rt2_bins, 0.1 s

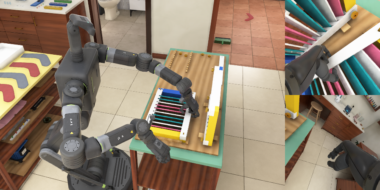R 462 -396 140, 1 0 -100, 93 -38 1, 9, tips 15 29 125, 24 51 126, 7 55 125, -10 43 56, -21 41 51. L 619 13 47, -30 8 -95, -92 22 31, 30, tips 16 -16 107, 16 -78 108, 7 -43 74, -10 -40 66, -21 -39 60. Base. Camera 447 -1186 1171, -7 78 -63, 100 6 -3

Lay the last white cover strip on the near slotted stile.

0 128 128 128 128 128 128 231 128 128 128 128 128 128 128 128 128 128 128 128 128 128 128 126 129 128 128 128 128 174 128 128 128 128 128 128 128 128 128 128 128 128 128 128 128 128 128 128
